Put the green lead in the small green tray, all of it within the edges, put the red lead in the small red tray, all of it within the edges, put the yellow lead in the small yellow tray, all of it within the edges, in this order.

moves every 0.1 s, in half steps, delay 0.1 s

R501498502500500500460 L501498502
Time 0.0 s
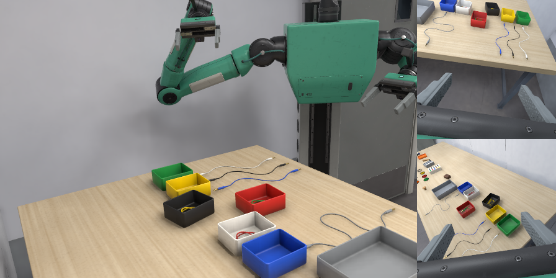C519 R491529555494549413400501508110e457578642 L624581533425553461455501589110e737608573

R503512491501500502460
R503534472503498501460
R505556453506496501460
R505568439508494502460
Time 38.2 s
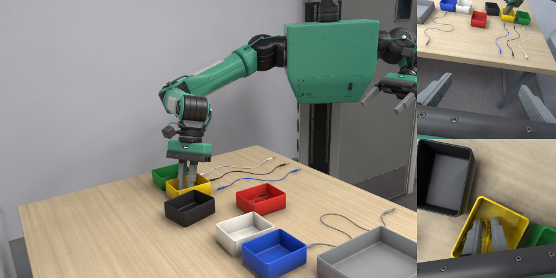C519 R478617485485594470410500544015e468575592 L624581533425554461455501589110e737607573

R506432513500500500540
R509406518500500500540
R513392523500500500540
R514388529500500500540
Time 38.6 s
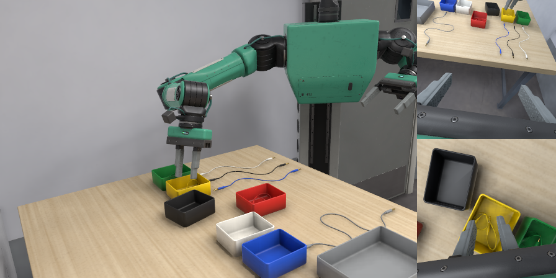C519 R479605487485594470410500544044e467571593 L624581533425554461455501589110e737607573

R516398531500500500540
R513416527500500500526
R508442519
R504470509
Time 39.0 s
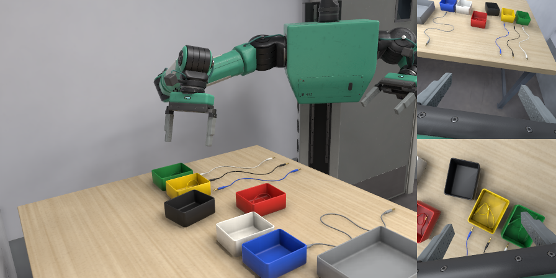C519 R482584493485594470410500544109e465565593 L624581533425554461455501589110e737607573

R502490503
hold
hold
hold
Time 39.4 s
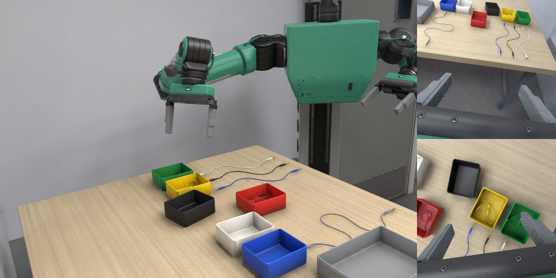C519 R483581494485594470410500544109e464563593 L624581533425554461455501589110e737607573

hold
hold
hold
hold
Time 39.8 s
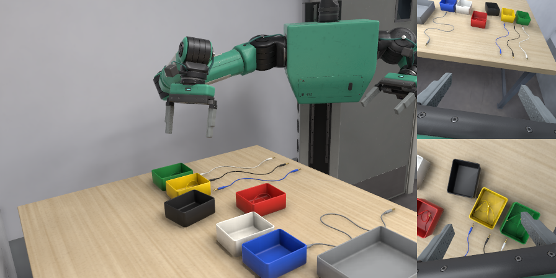C519 R483581494485594470410500544109e464563593 L624581533425554461455501589110e737607573

hold
hold
hold
hold
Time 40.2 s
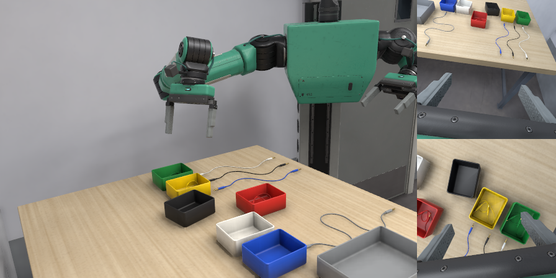C519 R483581494485594470410500544109e464563593 L624581533425554461455501589110e737607573

hold
hold
hold
hold
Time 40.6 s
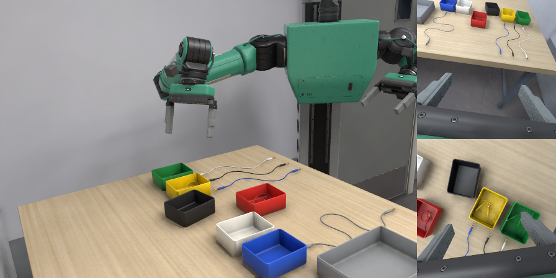C519 R483581494485594470410500544109e464563593 L624581533425554461455501589110e737607573

hold
hold
hold
hold
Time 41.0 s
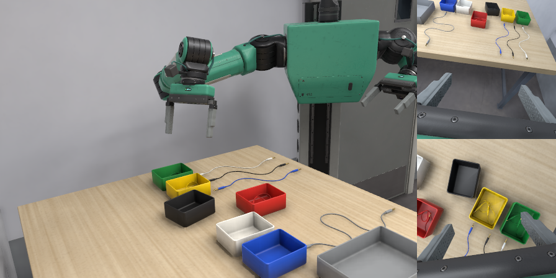C519 R483581494485594470410500544109e464563593 L624581533425554461455501589110e737607573

hold
hold
hold
hold
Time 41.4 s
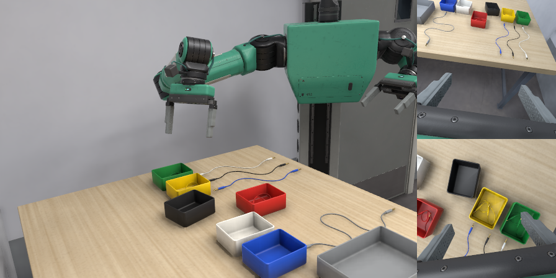C519 R483581494485594470410500544109e464563593 L624581533425554461455501589110e737607573

hold
hold
hold
hold
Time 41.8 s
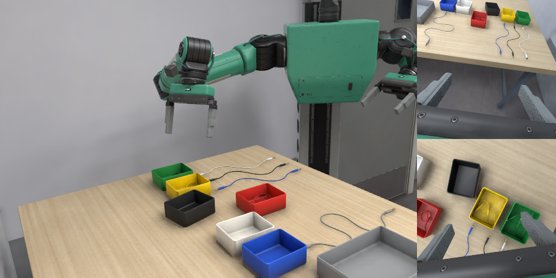C519 R483581494485594470410500544109e464563593 L624581533425554461455501589110e737607573

hold
hold
hold
hold
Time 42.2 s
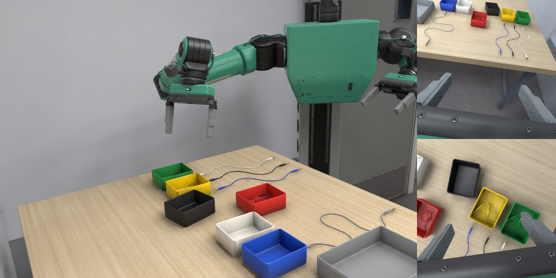C519 R483581494485594470410500544109e464563593 L624581533425554461455501589110e737607573

hold
hold
hold
hold
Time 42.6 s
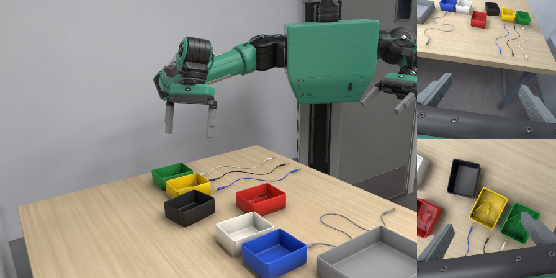C519 R483581494485594470410500544109e464563593 L624581533425554461455501589110e737607573

hold
hold
hold
hold
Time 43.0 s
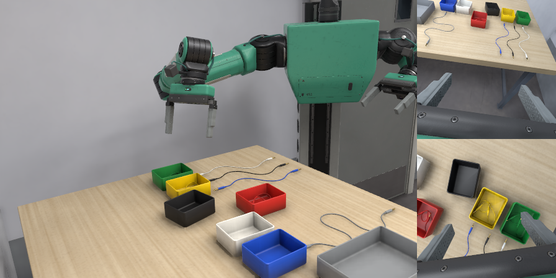C519 R483581494485594470410500544109e464563593 L624581533425554461455501589110e737607573

hold
hold
hold
hold
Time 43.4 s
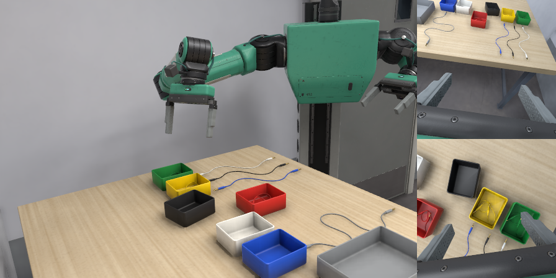C519 R483581494485594470410500544109e464563593 L624581533425554461455501589110e737607573

done
